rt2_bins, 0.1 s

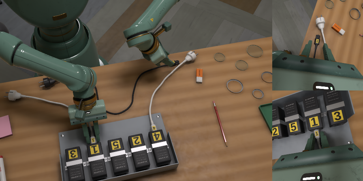R 725 -60 828, 54 -10 -84, -19 -98 -1, 20. L 544 302 847, 6 60 -80, 100 -9 0, 38. Camera 1150 -121 1768, -48 24 -84, 41 91 2

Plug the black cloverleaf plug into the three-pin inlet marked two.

0 130 128 128 128 128 128 254 128 128 128 128 128 128 167
